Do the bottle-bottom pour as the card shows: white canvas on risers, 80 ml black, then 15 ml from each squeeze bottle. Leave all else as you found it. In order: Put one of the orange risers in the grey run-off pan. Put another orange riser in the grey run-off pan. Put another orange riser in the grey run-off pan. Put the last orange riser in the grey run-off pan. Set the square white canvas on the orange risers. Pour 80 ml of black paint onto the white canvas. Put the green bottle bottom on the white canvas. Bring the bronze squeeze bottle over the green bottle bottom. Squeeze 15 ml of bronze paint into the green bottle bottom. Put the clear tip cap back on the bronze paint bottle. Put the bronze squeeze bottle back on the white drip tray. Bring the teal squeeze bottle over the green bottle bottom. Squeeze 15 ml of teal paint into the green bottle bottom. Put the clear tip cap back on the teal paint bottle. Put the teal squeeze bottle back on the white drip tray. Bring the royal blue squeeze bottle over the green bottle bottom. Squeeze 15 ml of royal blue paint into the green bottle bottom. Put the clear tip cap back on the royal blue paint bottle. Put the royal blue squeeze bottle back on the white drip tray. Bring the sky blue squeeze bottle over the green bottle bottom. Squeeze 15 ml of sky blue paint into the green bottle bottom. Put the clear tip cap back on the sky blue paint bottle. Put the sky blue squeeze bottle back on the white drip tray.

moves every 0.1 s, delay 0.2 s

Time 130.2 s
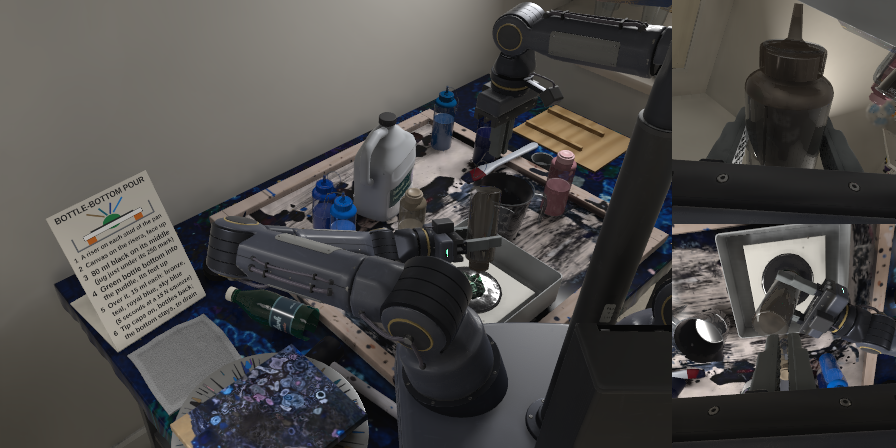C540 R572672502500600500423500436006e633605452 L578723503598500519481510598055e458694456

hold
hold
hold
hold
hold
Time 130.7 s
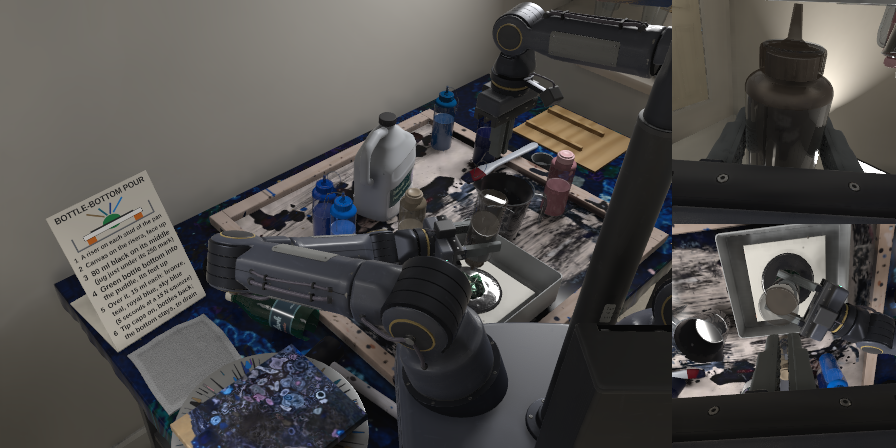C540 R572673502500600500423500436006e633605452 L578723503598500519481500598055e458695455

hold
hold
hold
hold
L501499499500500500506
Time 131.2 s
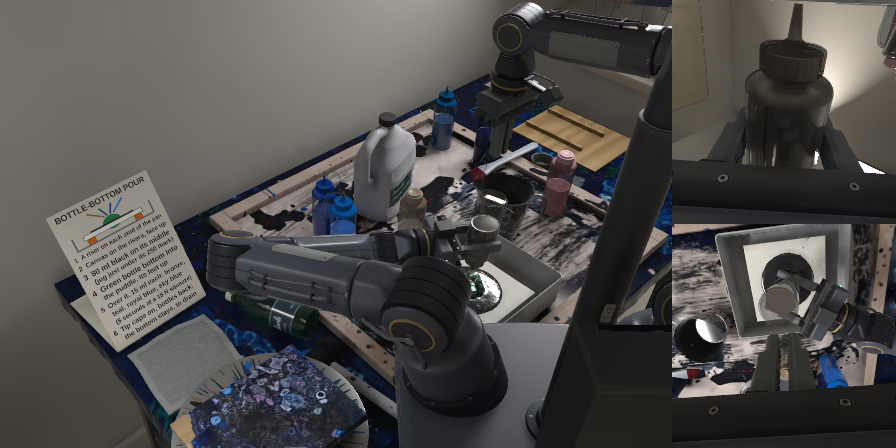C540 R572673502500600500423500436006e633605452 L578723503598500519481500598055e458695455

hold
hold
L501498499500500500506
hold
L501499499
